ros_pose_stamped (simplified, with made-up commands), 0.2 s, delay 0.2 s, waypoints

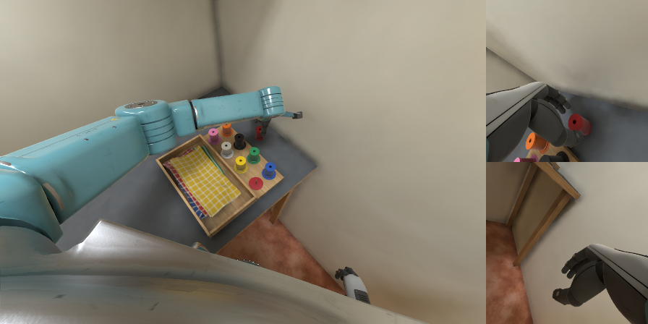R 201 -268 663, 10 0 -100, 100 0 10, 34, tips 15 22 125, 21 71 125, 4 71 126. L 608 89 843, 0 0 -100, -91 -42 0, 49, tips 15 -15 125, 21 -79 126, 4 -79 125. Base. Camera 128 19 1366, 51 15 -85, 27 -96 0
right_pose: {position: {x: 0.2006, y: -0.2682, z: 0.6625}, orientation: {x: 0.707, y: 0.705, z: 0.033, w: 0.036}}
right_gripper: {position: 0.0344}
right_thumb: {thumb_x: 0.0152, thumb_y: 0.0220, thumb_z: 0.1246}
right_index: {index_x: 0.0213, index_y: 0.0714, index_z: 0.1253}
right_middle: {middle_x: 0.0041, middle_y: 0.0714, middle_z: 0.1255}
left_pose: {position: {x: 0.6081, y: 0.0887, z: 0.8428}, orientation: {x: -0.842, y: 0.539, z: 0.002, w: 0.000}}
left_gripper: {position: 0.0494}
left_thumb: {thumb_x: 0.0153, thumb_y: -0.0149, thumb_z: 0.1247}
left_index: {index_x: 0.0212, index_y: -0.0794, index_z: 0.1255}
left_middle: {middle_x: 0.0039, middle_y: -0.0793, middle_z: 0.1252}
base: {forward: 0.0000, left: 0.0000, turn_left: 0.000}

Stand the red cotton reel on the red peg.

right_pose: {position: {x: 0.2006, y: -0.2682, z: 0.6626}, orientation: {x: 0.708, y: 0.705, z: 0.035, w: 0.032}}
right_gripper: {position: 0.0343}
right_thumb: {thumb_x: 0.0156, thumb_y: 0.0220, thumb_z: 0.1246}
right_index: {index_x: 0.0212, index_y: 0.0715, index_z: 0.1253}
right_middle: {middle_x: 0.0041, middle_y: 0.0715, middle_z: 0.1255}
left_pose: {position: {x: 0.6081, y: 0.0887, z: 0.8288}, orientation: {x: -0.842, y: 0.539, z: 0.002, w: 0.001}}
left_gripper: {position: 0.0498}
left_thumb: {thumb_x: 0.0146, thumb_y: -0.0149, thumb_z: 0.1247}
left_index: {index_x: 0.0212, index_y: -0.0796, index_z: 0.1255}
left_middle: {middle_x: 0.0039, middle_y: -0.0798, middle_z: 0.1252}
base: {forward: 0.0002, left: -0.0004, turn_left: 0.000}
